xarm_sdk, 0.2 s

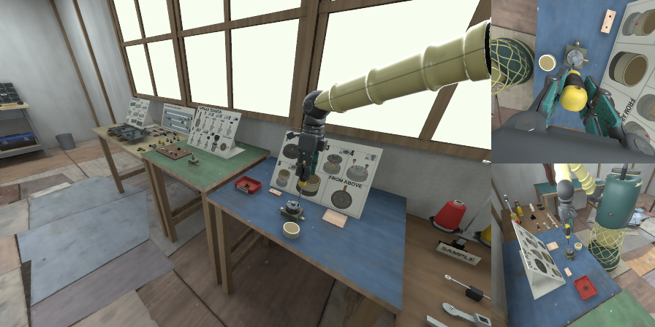R 735 -187 221, 0 1 -100, 76 -65 0, 31. Base. Camera 141 4 551, 89 4 -46, 5 -100 0
arm.set_servo_cartesian([735.2, -187.1, 221.4, -179.8, -0.2, 49.8])
arm.set_gripper_position(235)
base.move(0.0, 0.0, 0.0)

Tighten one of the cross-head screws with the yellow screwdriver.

arm.set_servo_cartesian([735.0, -187.5, 219.2, -179.8, 0.0, 50.1])
arm.set_gripper_position(165)
base.move(0.0, 0.1, 0.0)
